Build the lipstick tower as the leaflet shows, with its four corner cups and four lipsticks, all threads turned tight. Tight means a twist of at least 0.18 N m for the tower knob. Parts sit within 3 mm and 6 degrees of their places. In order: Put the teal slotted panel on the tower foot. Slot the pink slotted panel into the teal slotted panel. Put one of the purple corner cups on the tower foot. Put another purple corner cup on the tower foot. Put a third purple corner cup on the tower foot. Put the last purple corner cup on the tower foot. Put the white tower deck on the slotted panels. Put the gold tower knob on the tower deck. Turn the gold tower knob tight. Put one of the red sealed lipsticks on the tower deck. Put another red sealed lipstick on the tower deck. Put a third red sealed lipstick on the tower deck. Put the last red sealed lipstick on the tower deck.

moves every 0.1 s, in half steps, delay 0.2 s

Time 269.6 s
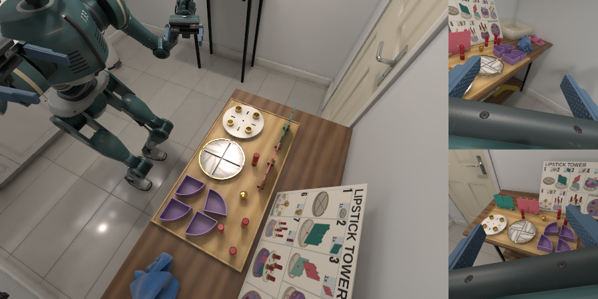C560 R421565330596530498501490401110e326595289 L465607425503507400400497497110e419662499

hold
B504499499
B513496496
B525492492
B537488489
B547486487
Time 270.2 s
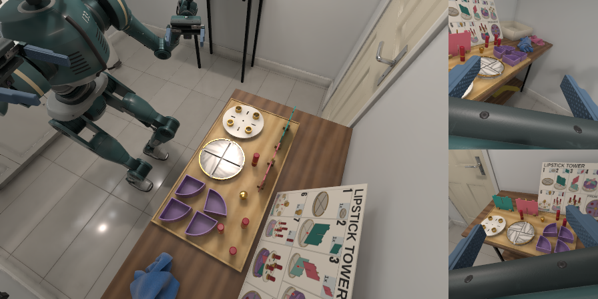C560 R423565327596529497500490401110e327595287 L467607422502507400400497498110e422662497

B554483484
B558482483
B559481483
B557482483
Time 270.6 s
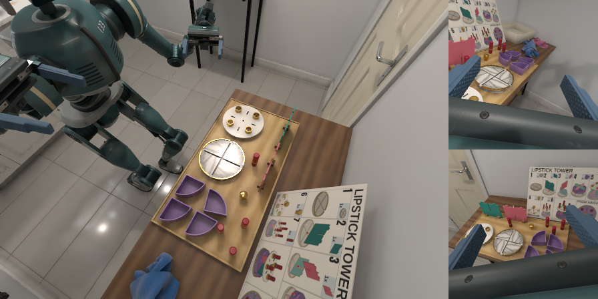C560 R437565311595530493496490401110e338595276 L485607404498507400400497502110e441662482

B552483484
B546485486
B536489489
B525493492
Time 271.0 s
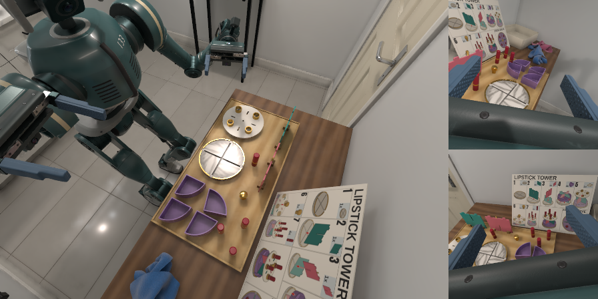C560 R453565289595530488491490401110e354595258 L506608379492507401400497508110e469662458

B513496496
hold
hold
hold
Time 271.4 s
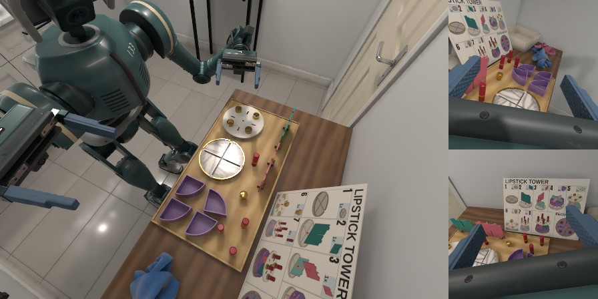C560 R457565283595530487489490401110e358595254 L512608373491507401400497509110e476662451

hold
hold
hold
L516506500509502498460
L533514498517506495460
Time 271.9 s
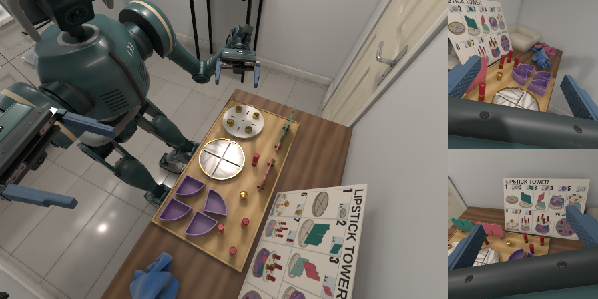C560 R456565284595530487489490401110e357595254 L511607373491507401400497509110e475662452

L553522496529510491460
L571530496539514487460
L585534497546516486460
L591536498548516485460
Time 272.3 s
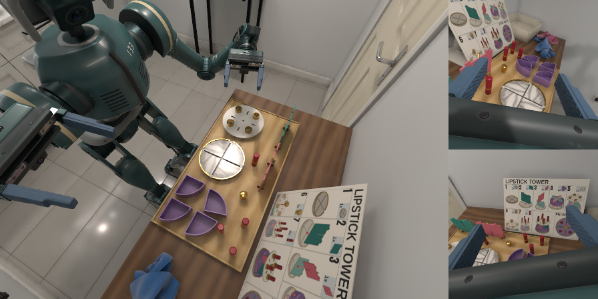C560 R456565284595530487489490401110e357595254 L518610372487520403401500513088e483656453

L594536501549516483460
L592536502549516483500
L591536500549516483500e562398464
L588538500548516485500e552396462
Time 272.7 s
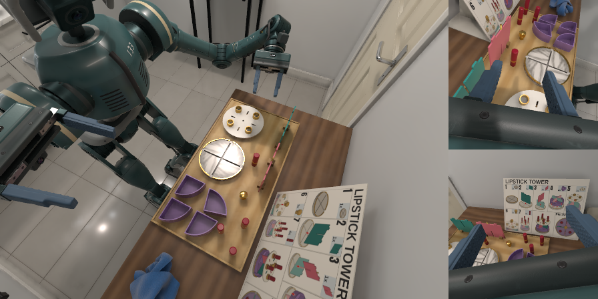C560 R456565284595530487489490401110e357595254 L540619372479558421404504529047e506633448

L577540499542512487500e538412456
L563540496535512488500e525436449
L545542490528510489500
L528544486519506491500
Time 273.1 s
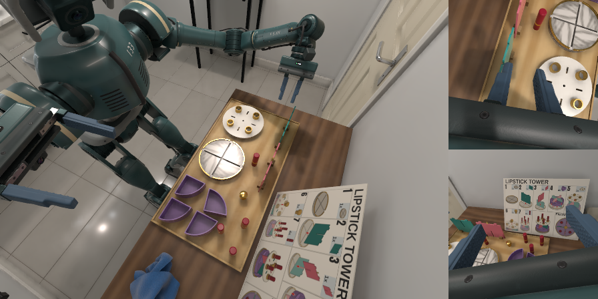C560 R456565284595530487489490401110e357595254 L556625371477580445408501539030e513617441

L512538484510504494500
L505528488
L501516492502500499500
hold
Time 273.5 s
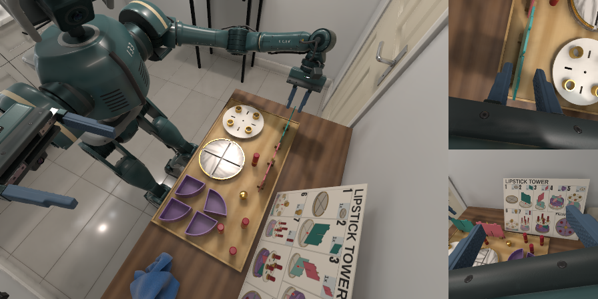C560 R456565283595530487489490401110e357594254 L563635369480589459411500545030e515612432

L499500498
hold
hold
hold
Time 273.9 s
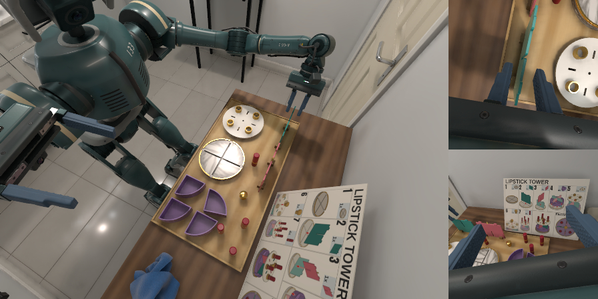C560 R456565283595530487489490401110e357594254 L563636368480589459411500545030e515612432

L494512490
L487528476500502500500
L486540472
L489544475
L490540482
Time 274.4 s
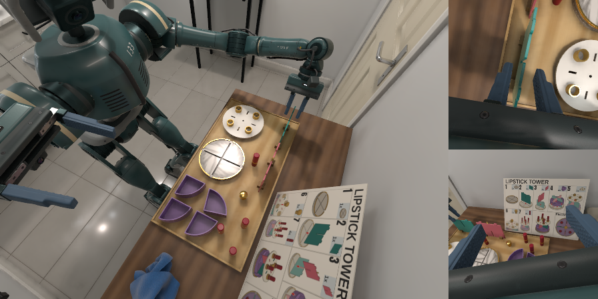C560 R456565284595530487489490401110e357595254 L561639366480589459411500545030e515614432

L492530485
L496516493
hold
L500500500
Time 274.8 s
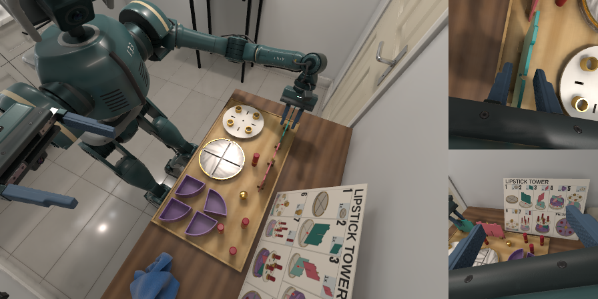C560 R456565284595530487489490401110e357595254 L559647361480589459411500545030e514618430

L500500500501500502470
hold
L500500500500500500500
hold
